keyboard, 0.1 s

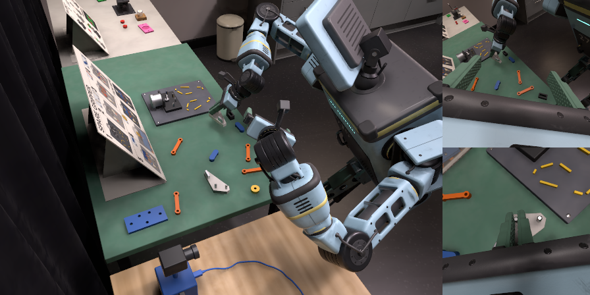R -20 866 1089, -67 73 11, 16 -1 99, 7. L 134 617 725, 6 39 92, 88 41 -23, 110. Base. Camera 938, 1 70 71, 100 -1 0

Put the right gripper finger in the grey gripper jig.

R> a12 r3 w16 q6 x7
